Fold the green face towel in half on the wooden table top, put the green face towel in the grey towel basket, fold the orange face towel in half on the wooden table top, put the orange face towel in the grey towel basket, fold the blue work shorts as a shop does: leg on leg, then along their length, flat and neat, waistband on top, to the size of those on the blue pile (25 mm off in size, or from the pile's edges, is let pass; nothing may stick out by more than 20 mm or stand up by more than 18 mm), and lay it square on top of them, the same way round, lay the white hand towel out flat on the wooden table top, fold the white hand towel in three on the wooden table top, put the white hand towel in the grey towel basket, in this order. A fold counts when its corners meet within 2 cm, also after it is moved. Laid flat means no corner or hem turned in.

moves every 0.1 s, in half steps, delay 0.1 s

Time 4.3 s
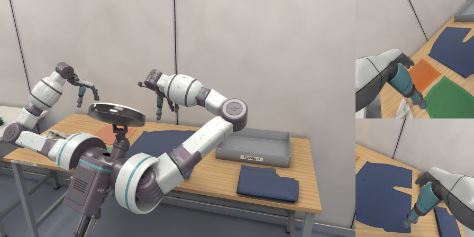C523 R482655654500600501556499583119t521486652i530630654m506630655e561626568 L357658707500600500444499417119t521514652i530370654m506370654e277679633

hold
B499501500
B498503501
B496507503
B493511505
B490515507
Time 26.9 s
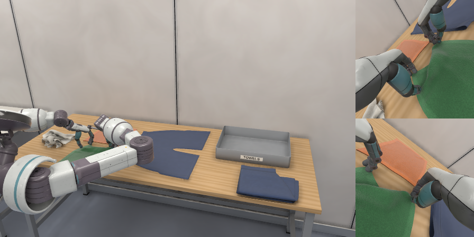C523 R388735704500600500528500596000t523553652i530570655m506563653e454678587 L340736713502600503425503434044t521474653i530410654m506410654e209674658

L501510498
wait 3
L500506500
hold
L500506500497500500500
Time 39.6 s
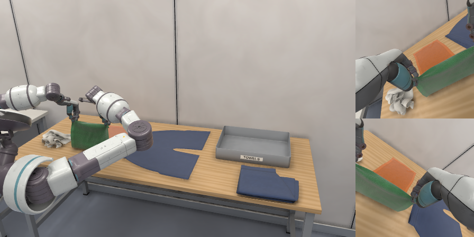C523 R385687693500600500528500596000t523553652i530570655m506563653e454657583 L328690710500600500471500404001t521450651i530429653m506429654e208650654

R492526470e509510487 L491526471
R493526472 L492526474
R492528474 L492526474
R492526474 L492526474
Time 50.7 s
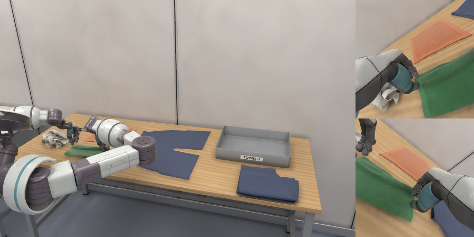C523 R378729689501600505522495598016t521539653i530574654m506574655e458676581 L321730712500600501479501402016t522461653i530426655m506423654e203667655

R500526500t500504500e500508500 L501526508t499497500m500503500
R500520500t500501499i500497499m500499499e500504500 L501520506t500499500i500502500m499500500
R500514503t500505498i500494498m500497499 L500516503t501496499i500505499m500501500
R502510501t500499500i500499500m501500500 Lt500499500i500499500
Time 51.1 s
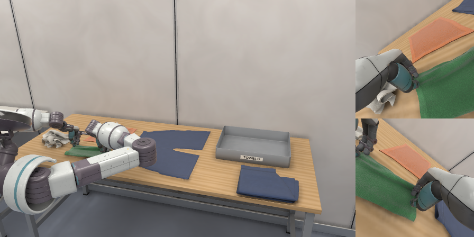C523 R378734690501600505522494597009t521543653i530572655m506572654e458678581 L322735714500600501479501402009t521458653i530428655m506427654e205669656

R500504500t500503500i500499500m500499500 Lt500499500i500501500
Rt501507499i500497499m500499500 Lt500495499i500503499m500502499
Rt501511497i500493498m500497499 Lt501491498i500507498m500503499
Rt501509497i500495498 L500502500t501493498i500505498
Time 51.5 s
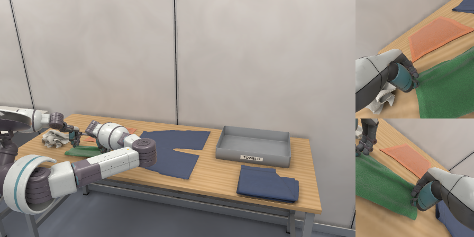C523 R378735690501600505522494597006t522544652i530569654m506571654e457679582 L322736714500600501479501402007t522456653i530430655m506428654e204670656

R500502503t500503499i500498499m500499499 L500502497t500497499i500502499m500501500
R501500506t500497502i500503501m500502501 Lt500501500i500498500m500499500
R501500506t499490503i500509502m500507502 L499500494t499507501i500492501m500494501
R501502506t500493503i500507502m500504502 L498500493t499505502i500495501m500497501
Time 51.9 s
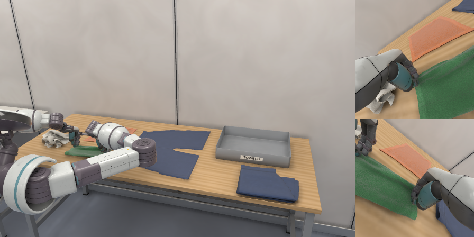C523 R378735690501600505522494598000t522550651i530566653m506569653e457679582 L322736714500600501479501402001t522452652i530432654m506430653e204670656

R502502507t500489501i500510501m500507501 L498500493t499508502i500493501m500495501
R502502507t500493501i500505501m500503501 L499500494t500505501i500498500m500499500
R501502506t499490501i500508501m500506501 L499502494t500508500i500495500m500496500
R501502506 L499502494t500504500i499500500m500501500
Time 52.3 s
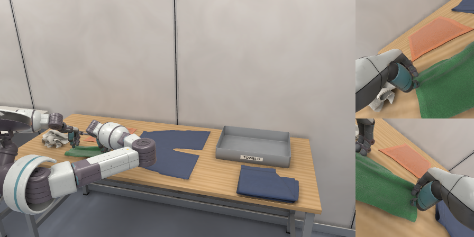C523 R379735692501600505522494597013t522542653i530575654m506575654e457679582 L321736713500600501479501402014t521459653i530425655m506425654e204670655

R501502506t499489501i500508500m500508500 L499500494t500506500i500497500m500497500
R500502507t499492501i500504500m499505500 L499500494i500499500
R501502506t499490500i500507500m499507500 L499500494t501508500i500495500m500494500
R501504506t500492500i500506500m500503500 L498500493t501504500i500498500m500498500
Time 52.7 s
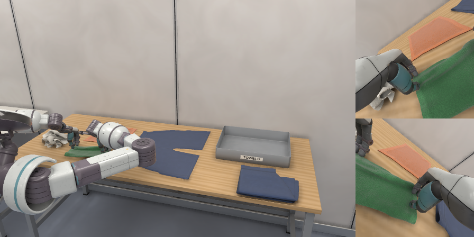C523 R379735693501600505521494598025t521536653i530581654m506581655e457679583 L321736711500600501479501402022t521465653i530422654m506422654e203669655

R502504507t500489500i500509500m500503500 L498500493t501506500i500496500m500496500
R502502507t500490500 L499502494m500498500
R501502506t500488500i499509500m500505500 L499502494t500507500i500495500m500495500
R501502506m501506500 L499500494t500504500i500498500m500498500
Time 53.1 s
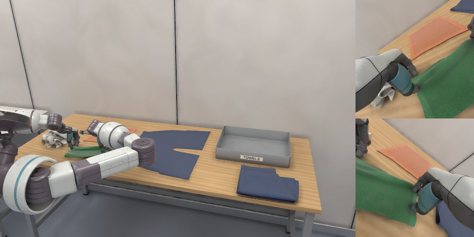C523 R379735694501600505522495598036t521529653i530587654m505584654e456679583 L321736710500600501479501402031t522470653i530418654m506418654e203669655

R502502507t501488500i500511500m501509500 L499500494t500506500i500495500m500495500
R502504507t501486500i500514500m501512500 L499500494t500508500i500493500m500493500e494506498
R501504506t501486500i500515500m500513500 L499502494t500511499i500490500m500490500
Rm500511500 Lt500511499i500492500m500492500
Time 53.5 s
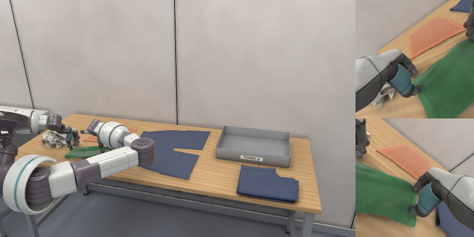C523 R379735695501600505521495598051t522521652i529593653m506592654e456679584 L321736709500600501479501402043t522476653i530413654m506413654e202670655

Rt500492500i501510500 L500502500i500495500m500495500
Rt500506501i501497501m500497500
Rt500516500i500488501m500493500 Lt500501501
Rt501522499i500484500m500491500 Lt499499501
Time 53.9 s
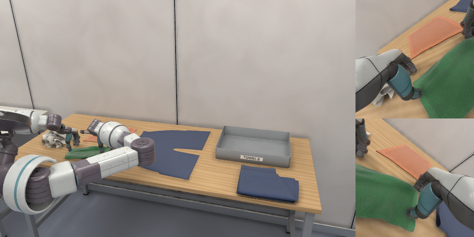C523 R379735696501600505521495598071t522513653i530605654m506602654e456679584 L320736708500600501479501402061t522486652i530405654m506405654e202670655

R502502501503500500500m500494499 Lt499497501
Rt501511498i500493499m500495499 Lt499496501
Rt500503500m500496500 Lt500496500
Rt499499500i500499500 Lt500496500
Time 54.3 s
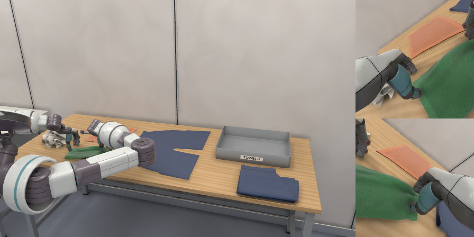C523 R379735695501600506521494598038t522533652i530590654m506593653e456679584 L321736708500600501479501402059t521484653i530405654m506405654e202670655

Lt500496500
Rt499498501m499498500
Rt500498501 Lt500497500
Rt500497501
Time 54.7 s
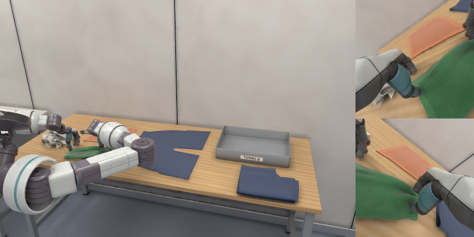C523 R379735696501600506521494597036t522533652i530589654m506590654e456679584 L320736708500600501479501402055t521480653i530405654m506405654e202670655

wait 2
R501502498497500500500t500494501i500503501m500503501
R500502497t500493501m500502501
R500502497497500500500t499489501i500506501m500506501
R500502497497500500500t499494501i500501500m500501500
